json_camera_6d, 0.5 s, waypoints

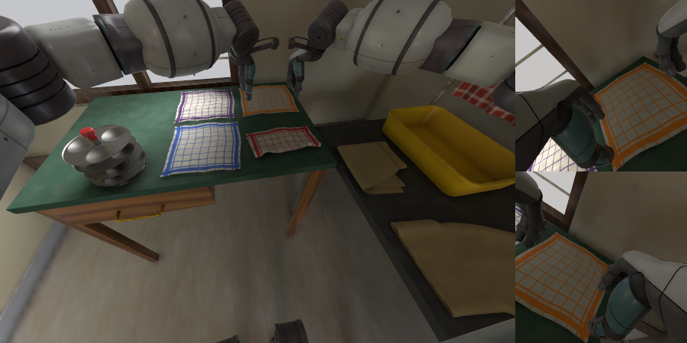R 152 -351 719, -2 63 77, -15 -77 62, 55, tips 22 21 153, 30 96 154, 5 97 154. L -40 -328 695, 2 62 79, 15 78 -61, 55, tips 21 -20 153, 30 -96 155, 6 -96 154. Base. Head -12 52. Camera 1231, 0 -62 -78
{"right": {"position": [0.152, -0.351, 0.719], "rotation": [-0.988, 0.108, -0.110, -0.153, -0.768, 0.623], "gripper": 0.055, "thumb": [0.022, 0.021, 0.153], "index": [0.030, 0.096, 0.154], "middle": [0.005, 0.097, 0.154]}, "left": {"position": [-0.040, -0.328, 0.695], "rotation": [0.989, -0.126, 0.079, 0.148, 0.777, -0.612], "gripper": 0.055, "thumb": [0.021, -0.020, 0.153], "index": [0.030, -0.096, 0.155], "middle": [0.006, -0.096, 0.154]}, "base": [0.000, 0.000, 0.000], "head": [-0.201, 0.901]}

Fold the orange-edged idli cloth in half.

{"right": {"position": [0.139, -0.382, 0.792], "rotation": [-0.988, 0.108, -0.106, -0.151, -0.771, 0.618], "gripper": 0.056, "thumb": [0.022, 0.020, 0.153], "index": [0.030, 0.096, 0.154], "middle": [0.006, 0.097, 0.154]}, "left": {"position": [-0.055, -0.361, 0.770], "rotation": [0.989, -0.126, 0.080, 0.149, 0.779, -0.609], "gripper": 0.055, "thumb": [0.021, -0.020, 0.153], "index": [0.030, -0.096, 0.155], "middle": [0.006, -0.096, 0.154]}, "base": [0.000, 0.000, 0.000], "head": [-0.202, 0.900]}
